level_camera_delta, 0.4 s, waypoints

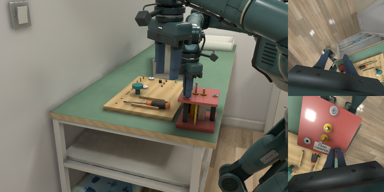R 162 378 934, 0 100 0, 30 0 -95, 10. L 58 205 646, 0 100 1, -53 0 85, 46. Base. Camera 1310, 1 39 92, 100 -1 0

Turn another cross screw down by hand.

R500500500500603499490 L500500500 B500500500
